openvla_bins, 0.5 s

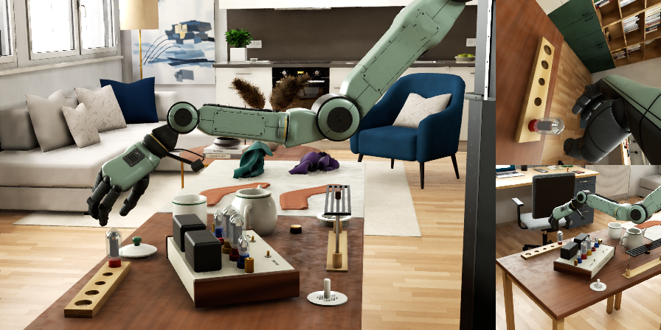R -299 106 1681, -39 78 48, -63 15 -76, 47, tips 19 23 148, 31 90 150, 8 89 150, -13 48 79. Base. Camera 548, -1 -98 -18

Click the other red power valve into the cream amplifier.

129 137 129 128 128 128 105 128 128 128 128 128 128 128 128 128 128 128 128 128 128 128
